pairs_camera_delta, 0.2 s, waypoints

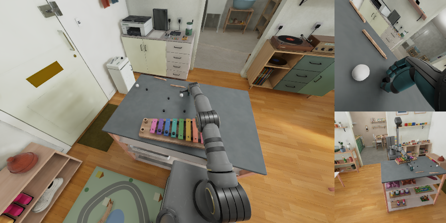R 179 -156 933, 4 48 88, 14 -87 47, 26, tips 13 20 105, 18 59 105, 3 59 105. Base. Head 15 52. Camera 663, -1 -61 -79

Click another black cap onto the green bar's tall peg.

position x=-1 y=+0 z=+0 rotation rx=+0.0 ry=+0.0 rz=+0.6 grip=-8 thumb thumb_x=+0 thumb_y=+5 thumb_z=+0 index index_x=+0 index_y=-4 index_z=+0 middle middle_x=+0 middle_y=-4 middle_z=+0 | base forward=+0 left=+0 turn_left=+0.0 | head pan=-0.1 tilt=+0.0
